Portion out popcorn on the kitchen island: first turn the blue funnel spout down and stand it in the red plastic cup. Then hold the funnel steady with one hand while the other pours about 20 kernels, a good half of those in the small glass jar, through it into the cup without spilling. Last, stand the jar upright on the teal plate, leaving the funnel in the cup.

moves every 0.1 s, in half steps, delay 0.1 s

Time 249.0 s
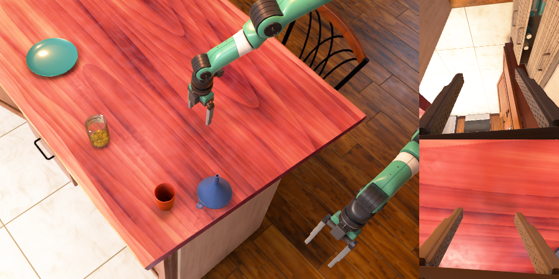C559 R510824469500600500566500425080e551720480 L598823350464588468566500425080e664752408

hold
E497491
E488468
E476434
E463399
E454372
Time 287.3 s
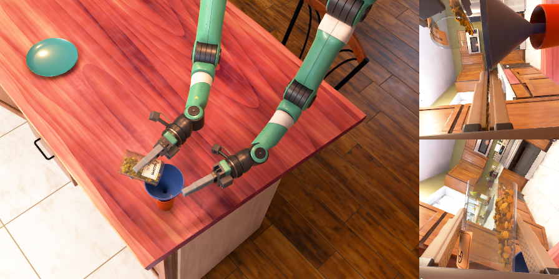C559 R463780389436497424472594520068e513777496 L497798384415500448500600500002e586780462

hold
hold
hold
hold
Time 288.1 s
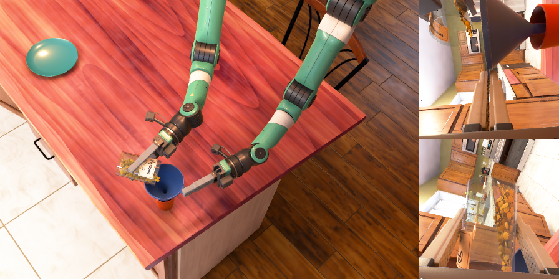C559 R461782390436506423489598517068e512777497 L497798384415500448500600500002e586780462

hold
hold
R510486497505498527500
R518476495508498545500
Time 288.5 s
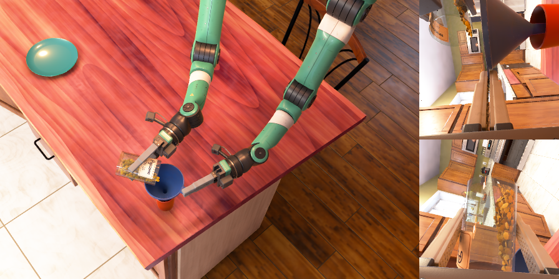C559 R461782389436506423489598517068e512777497 L497798384415500448500600500002e586780462

R510488497504498520500
R491510500495500478500
R483518502493500461500
R492510502496500480500
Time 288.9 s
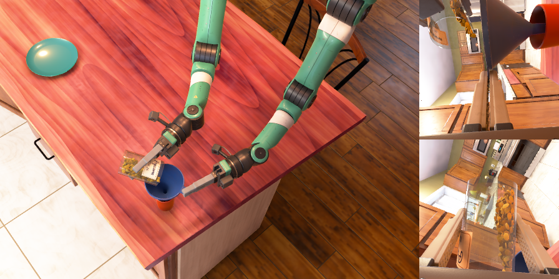C559 R462781389436501423479596519068e512777497 L497798384415500448500600500002e586780462

R509490500504500520500
R519478497507500544500
R508490498503500519500
R491510500495500478500
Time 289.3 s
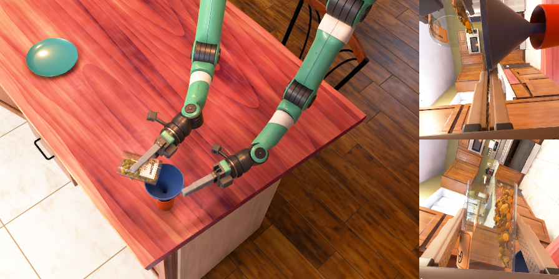C559 R462781389436502423481596519068e512777497 L497798384415500448500600500002e586780462

R483518502493500461500
R491510500496498480500
R508488498504500520500
R520476496508500545500
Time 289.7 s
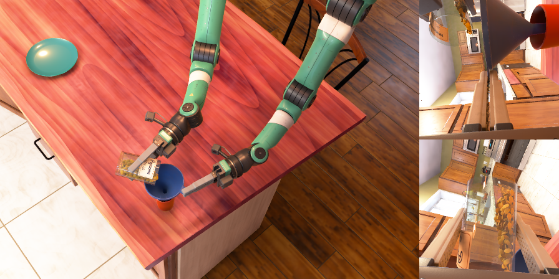C559 R461782389437506423488598517068e512777497 L497798384415500448500600500002e586780462

R510488497504500520500
R491512500497500477500
R481520503493500461500
R492510502496500480500
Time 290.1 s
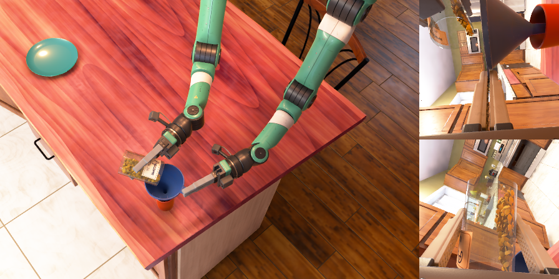C559 R462781389436501423478596519068e512777497 L497798384415500448500600500002e586780462

R509488500504500520500
R520474496508500545500
R508488498503500519500
R491512500494500476500
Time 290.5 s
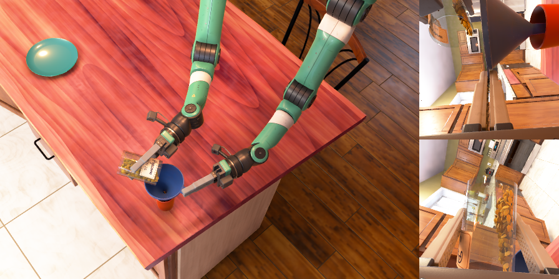C559 R462780389436500423476595520068e512777497 L497798384415500448500600500002e586780462

R483520502492500459500
R491510500496500480500
R508488498504500520500
R519476497508500545500
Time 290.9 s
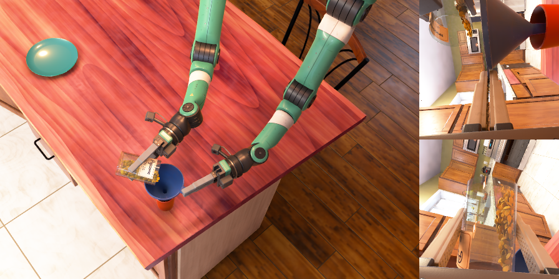C559 R461782389436505423488598517068e512777497 L497798384415500448500600500002e586780462

R508490498504500520500
R491512500497500477500
R483518502493500461500
R489512501495498473500
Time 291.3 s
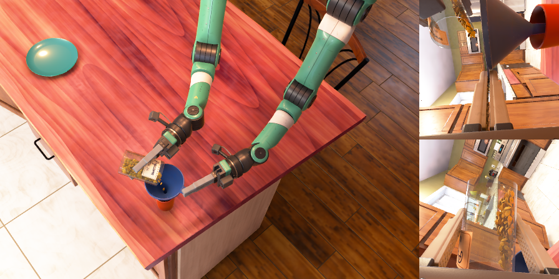C559 R462781389436501423478596519068e512777497 L497798384415500448500600500002e586780462

hold
R500500500
hold
hold
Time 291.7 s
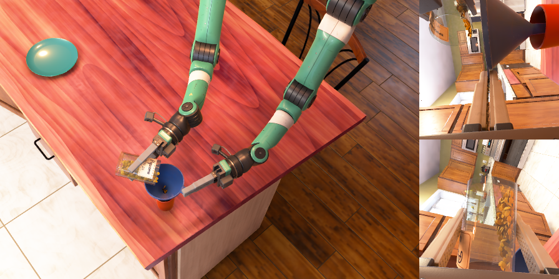C559 R461782389437506423489598517068e512777497 L497798384415500448500600500002e586780462

hold
hold
hold
hold
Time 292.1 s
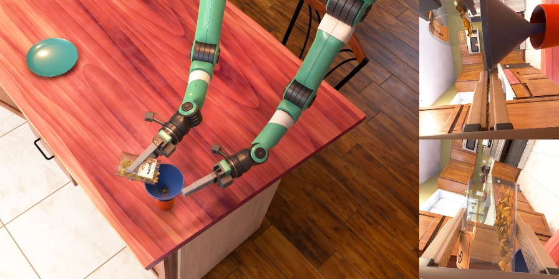C559 R461782389437506423489598517068e512777497 L497798384415500448500600500002e586780462

R499500498500500496490 L500500500500500500490
R497502499498502492500
R494504501498502483500
R490506503497502477500
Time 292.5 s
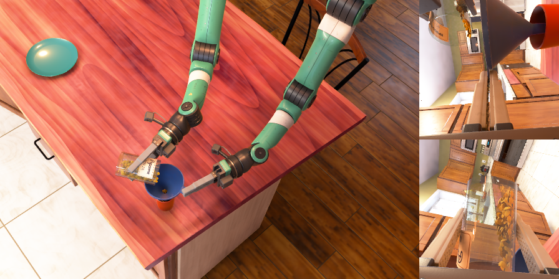C559 R461782389437507423491598517068e511777497 L497798384415500448500600500002e586780462

R484508504495500469500
R480510504494500467500
R471508504494500467500
R462506505495500473500
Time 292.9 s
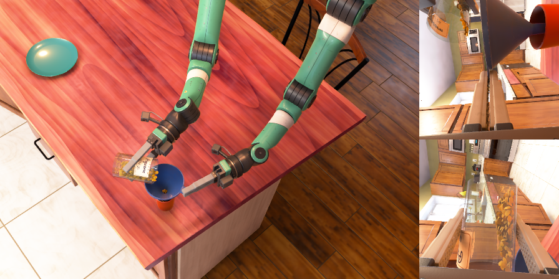C559 R458784390438516423508599514068e510777497 L497798384415500448500600500001e586780462

R446504509496500480500 L499498498
R438504511497500486500
R437504513499500489500
R442502510498500492500
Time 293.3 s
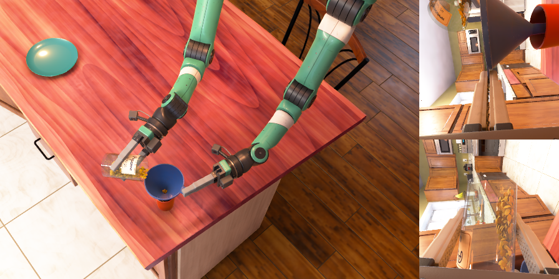C559 R450785391441522422522597511068e506776497 L497798384415500448500600500001e586780462

R457502509 L500500500
R469502505
hold
hold
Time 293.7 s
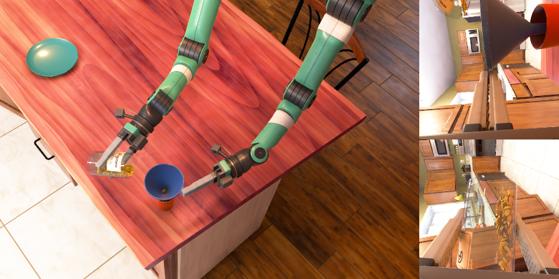C559 R442786393442524422525596510068e502775497 L497798384415500448500600500001e586780462

hold
R500498500
hold
hold
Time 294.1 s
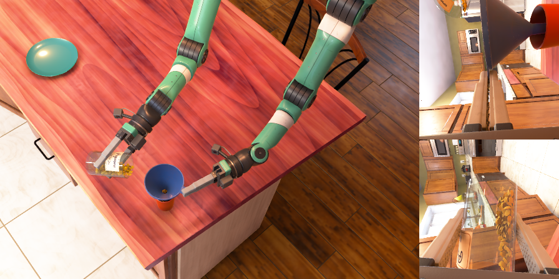C559 R441786393442524422525596510068e501775497 L497798384415500448500600500001e586780462

hold
hold
hold
L516426521484500513500
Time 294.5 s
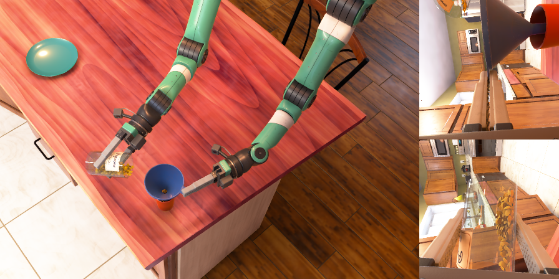C559 R441786393442524422525596510068e501775497 L497798384415500448500600500001e586780462

L532350542467500527500
L541316555459500533500
L516434521484500513500
L482578475518500488500
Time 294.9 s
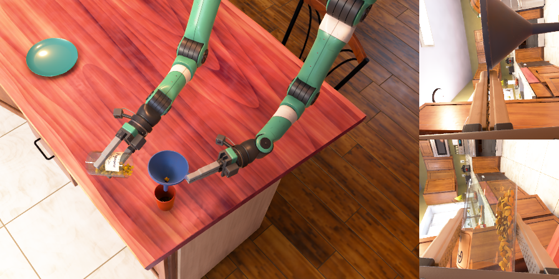C559 R441786393442524422525596510068e501775497 L501779389416483449489598486001e591784469

L462668450537500471500
L470632461531500477500
hold
L498518496
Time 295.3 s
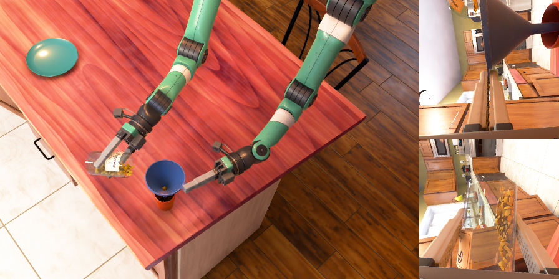C559 R441786393442524422525596510068e501775497 L498795384415498448499600498001e586781463

hold
hold
hold
hold
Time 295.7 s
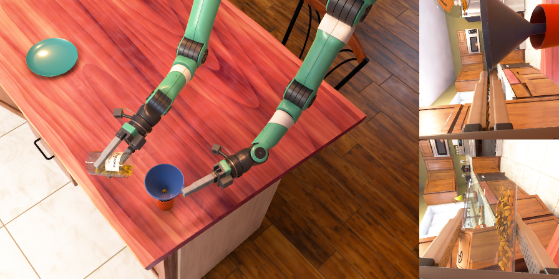C559 R441786393442524422525596510068e501775497 L497798384415500448500600500001e586780462

L516422521482500514500
L532346544467500527500
L548284565452500537500
L540330554461500530500
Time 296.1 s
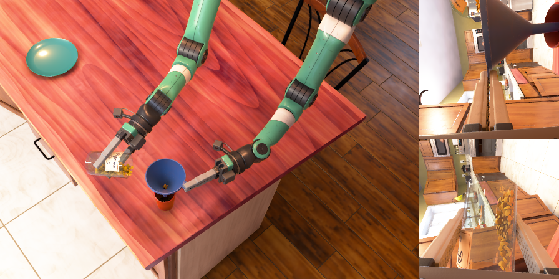C559 R441786393442524422525596510068e501775497 L499787386415491448494600492001e589782466

L507468510492502506500
L474614464525502482500
L454702439546500467500
L462672450539500470500
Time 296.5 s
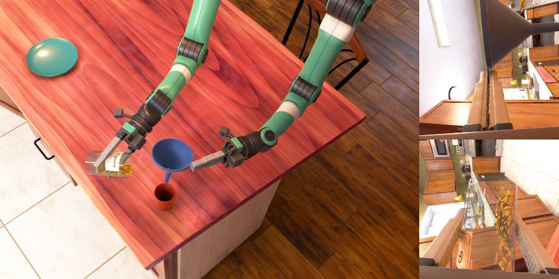C559 R441786393442524422525596510068e501775497 L502775390416480450487598483001e591784469

L479602473
L494538492510500493500
L499510498
hold
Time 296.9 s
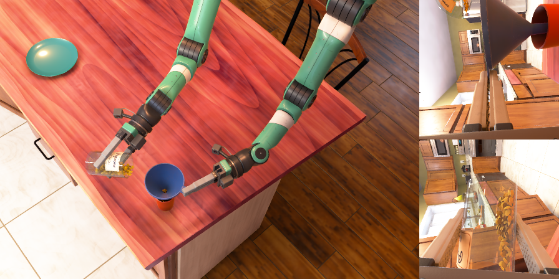C559 R441786393442524422525596510068e501775497 L498797384415500448500600500001e586780462

hold
hold
R502504504500500496500
R505510509499502489500
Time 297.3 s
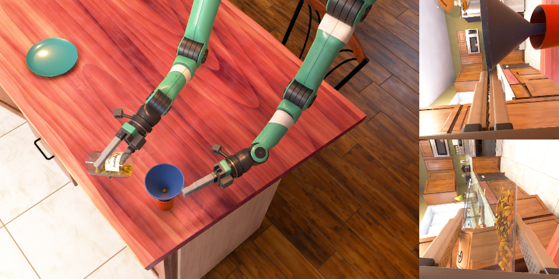C559 R441786393442524422525596510068e501775497 L497798384415501448500600501001e586780462

R510522519497502481500
R516532526493504474500
R522542533492506468500
R527550538491506462500
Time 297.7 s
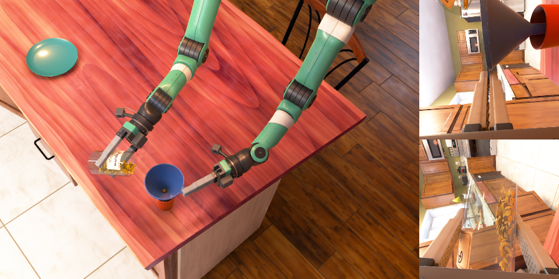C559 R442789396443528422534594508068e502777499 L497798384415501448500600501001e586780462

R531552540492506459500 L499494498
R532554542492506459500 L500486500498500501500
R533552541494508458500 L498472501496500500500
R536552542494508458500 L498460505494500501500
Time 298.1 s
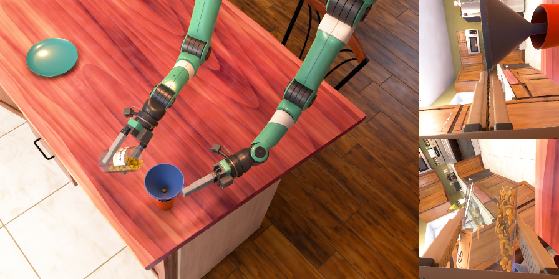C559 R447798403448537423556583502068e505780506 L497797384415501448500600501001e586780462

R538552541494508458500 L495450512487502498500
R539552543495506457500 L494448519480504497500
R540552542495506457500 L491452530470506495500
R542548541495508457500 L490460537462508493500
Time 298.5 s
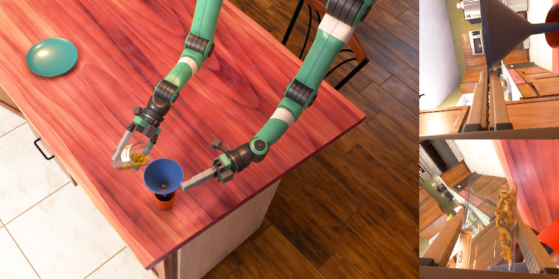C559 R454807410455546424575566496068e507784512 L497789385414498449501600494001e587781464

R545548542496508459500 L488468545459508490500
R547546541496508459500 L489474547456508490500
R549544542496508459500 L487478548456508490500
R550542539496508459500 L489484547456508490500
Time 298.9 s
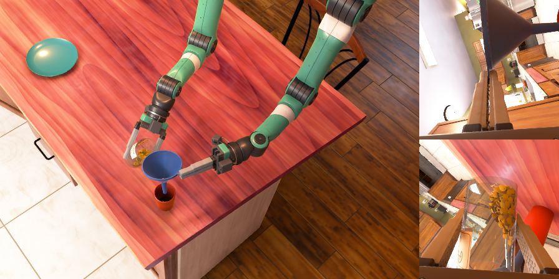C559 R462816417464555424589545490068e510786519 L495783392412491454506595470001e588783467

R549538533497508461500 L489488547458508489500
R544532527497506465500 L487490548458508489500
R533522519498504474500 L486494546457508487500
R523514513498502483500 L488498545457508487500
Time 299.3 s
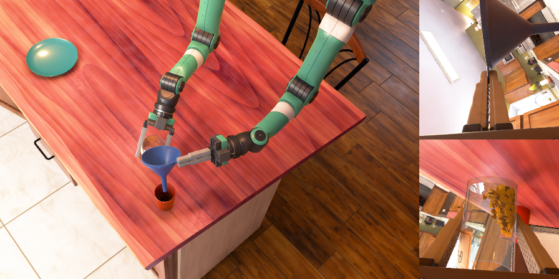C559 R470823424474560425596522485068e513787525 L493781401409486461510584446001e589784470

R513506507500502491500 L489502542457508487500
L489502542457508487500
L489498542455506488500
L490494541455504488500
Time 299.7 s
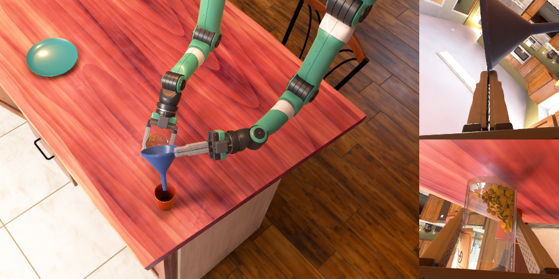C559 R473825425478562424598514483068e514788527 L491781408406485469514566426001e590784472

L491488539456502490500
L493486538457500491500
L491484539455500492500
L492486540455500492500
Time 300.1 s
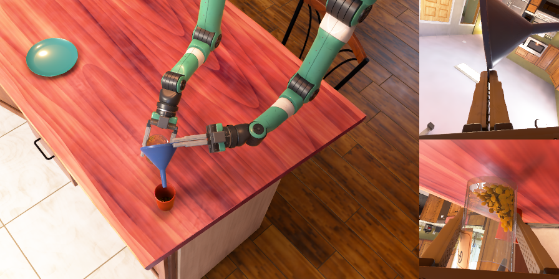C559 R473825425478562425598514483068e514788527 L489779415405484475516542411001e591785474

L492488540455500492500
L492490540455500492500
L492494540455500492500
L494496540455502492500
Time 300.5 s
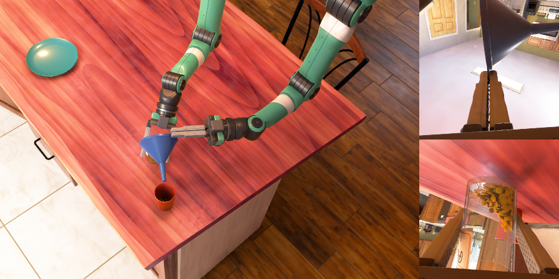C559 R473825425478562425598514483068e514788527 L488777422404482479518519403001e592786476

L493498538460502492500
L494500535463500495500
L495502532466500496500
L494504531468500495500
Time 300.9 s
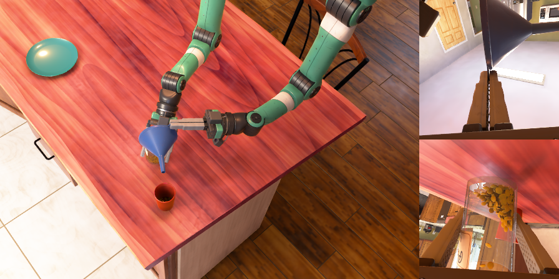C559 R473825425478562425598514483068e514788527 L487777429403482484517492402001e593786478

L494506528469500494500
L494506526472500494500
L495508525472500494500
L495508525470500495500
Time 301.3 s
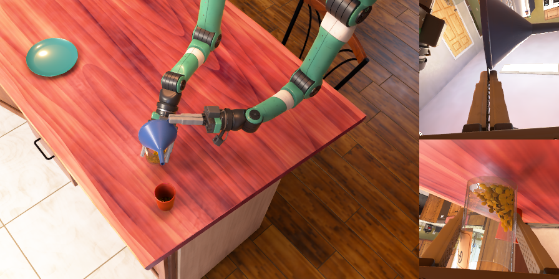C559 R473825425478562425598514483068e514788527 L486778434402483487517471406001e594787480

L495510525470500495500
L495512525470500495500
L495514525472502494500
L495514525472500494500
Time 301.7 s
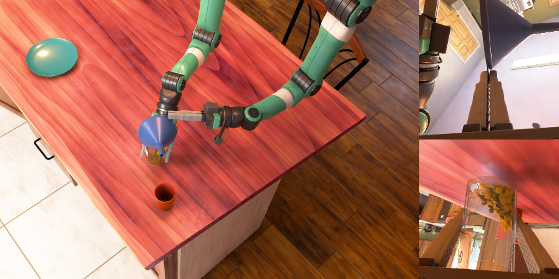C559 R473825425478562425598514483068e514788527 L485779439402484490516454413001e595787481

L496514522472500494500
L496512518475500495500
L498510513482500496500
L498506508489500497500
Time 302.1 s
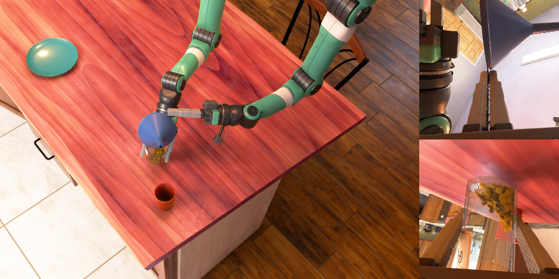C559 R473825425478562425598514483068e514788527 L484782443401486493514440422001e595787482

L498504505495500498500
hold
hold
hold
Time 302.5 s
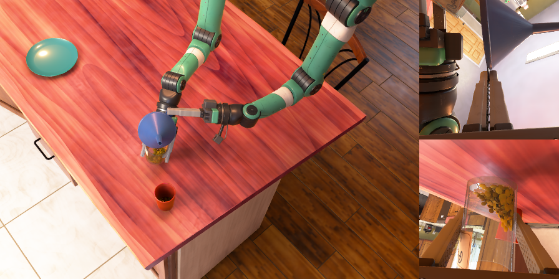C559 R473825425478562425598514483068e514788527 L484783444401487494513435425001e595787482

hold
hold
L502496495504500503500
L502494492508500502500
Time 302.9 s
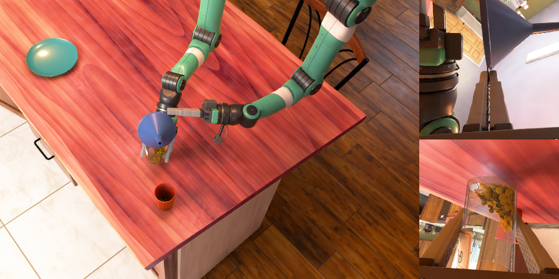C559 R473825425478562425598514483068e514788527 L484783444401487494513436425001e595787482

L505488484518500504500
L505484479528500506500
L506480469538500507500
L506480465543500509500
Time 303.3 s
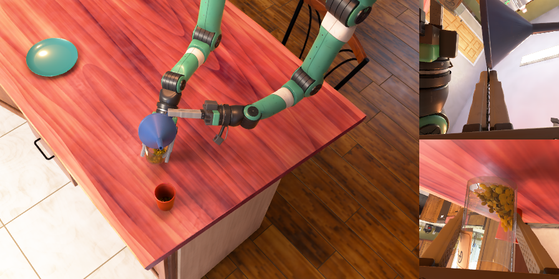C559 R473825425478562425598514483068e514788527 L484781441401485492515445418001e595787482

L508482460546500510500
L508484460546500510500
L509488457548500509500
R500500500 L508490455548500509500
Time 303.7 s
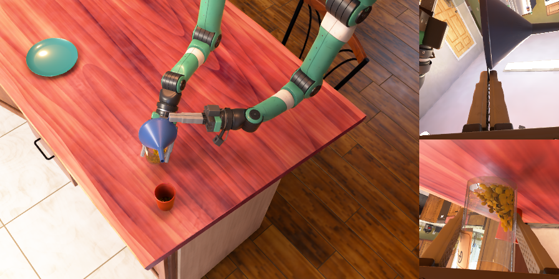C559 R473825425478562425598514483068e514788527 L486778434402482488517471406001e594787480

L506494456548498509500
L508496455546498510500
L509500457546498510500
L509502457548500509500
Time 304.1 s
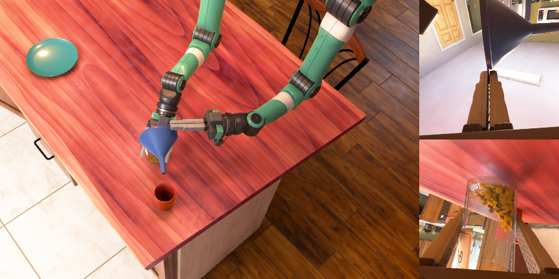C559 R473825425478562425598514483068e514788527 L487777427403482482518500402001e593786478

L508506455548500509500
L507508458548500509500
L511506458544500510500
L513502461543502513500
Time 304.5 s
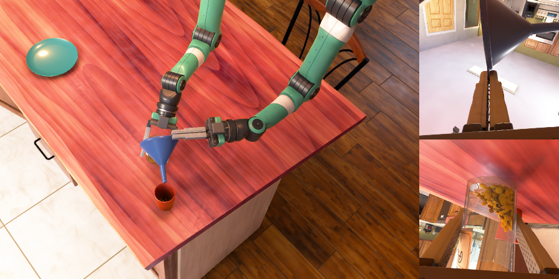C559 R473825425478562425598514483068e514788527 L489778419404482477517529406001e592786476

L519494463542504519500
L523490463542504523500
L529486464539504527500
L533484464537504528500
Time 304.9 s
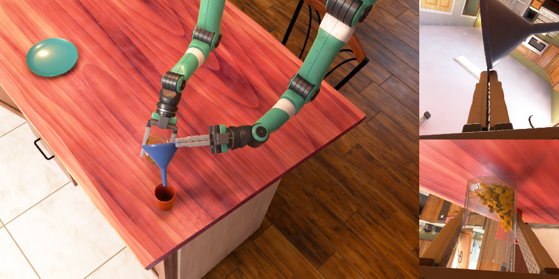C559 R473825425478562425598514483068e514788527 L492777412406478474511554416001e591785473

L533486464536504529500
L532488462537506530500
L532492462538506529500
L531494461538506529500
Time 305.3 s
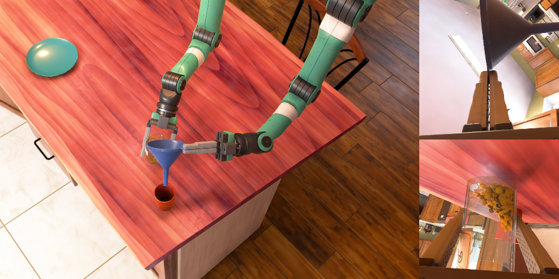C559 R473825425478562425598514483068e514788527 L498774406410468471497572431001e592785471

L532498462537504528500
L531502461536504529500
L529506464535504527500
L524508469531504524500
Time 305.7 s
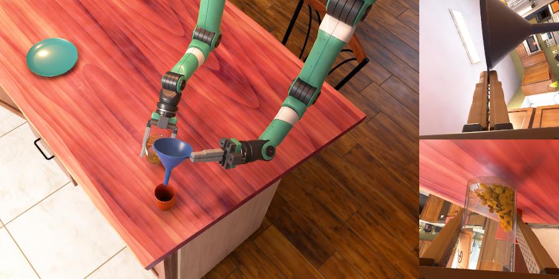C559 R473825425478562425598514483068e514788527 L503774400414461466483583446001e591784468

L517506477523502517500
L512504484515502510500
L505502493507500505500
L503502496504500503500
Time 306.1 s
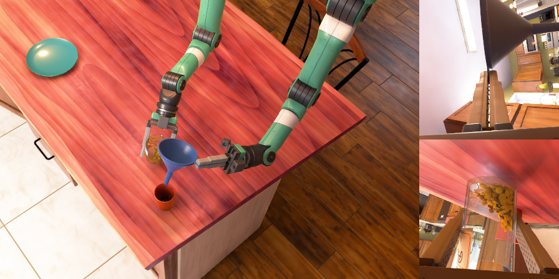C559 R473825425478562425598514483068e514788527 L507775396419457461472588461001e590783466

L500500500
hold
hold
hold
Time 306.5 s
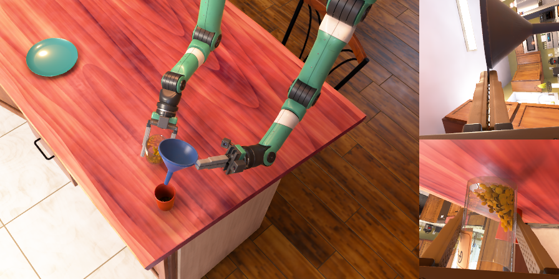C559 R473825425478562425598514483068e514788527 L507775395419456461471588462001e590783466

R502498499497498499500 L498498505496500497500
R504496498496496500500 L496496509491500496500
R507494496493490499500 L494494519482500492500
R510492493491488500500 L491490525474500489500
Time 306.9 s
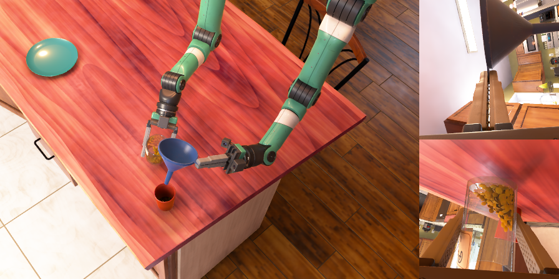C559 R474825425479561423598514485068e514788527 L506775396418456462473587459001e590783467

R513490491487484500500 L489486535466500487500
R518488491485482501500 L488484541460498485500
R520488491483480502500 L487484543457498482500
R521488493483480502500 L487484543457498482500
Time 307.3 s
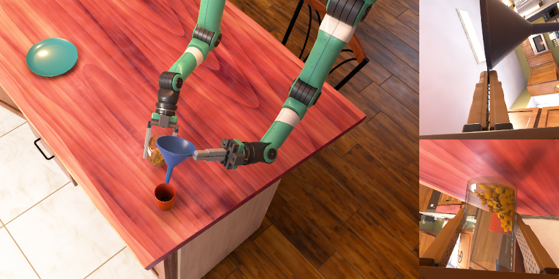C559 R476823424486555418599513492068e514788528 L505773401415456469479580444001e591784468

R521488493482480500500 L489484542457498482500
R520486494482480500500 L490484544457498482500
R517488493483480502500 L490484544455498483500
R520488494483480502500 L490486544456498485500
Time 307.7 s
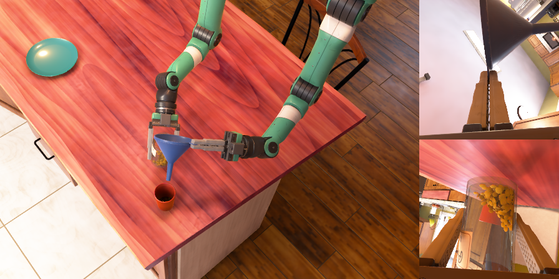C559 R480821423496546412599514503068e514788529 L503770409411459479488565425001e593785470

R520490494483480502500 L491486543456498485500
R520488494483480502500 L492486545456498485500
R520490494483482502500 L492486545454498486500
R520490494483482502500 L491486543454498486500
